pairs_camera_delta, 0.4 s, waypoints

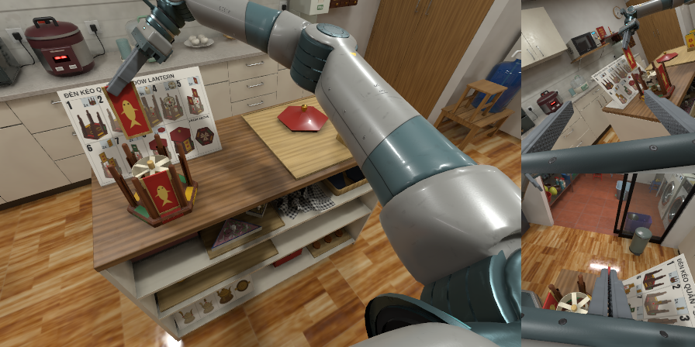R -343 -200 560, -68 71 15, -50 -61 62, 3. L -610 161 248, 24 -63 74, 92 40 5, 128. Base. Head -28 45. Camera 583, 0 -71 -70

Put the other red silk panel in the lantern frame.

R: position x=-1 y=+76 z=+75 rotation rx=+0.0 ry=-0.4 rz=-0.1 grip=-3 | L: position x=+0 y=+0 z=+0 | base forward=+0 left=+0 turn_left=+0.0
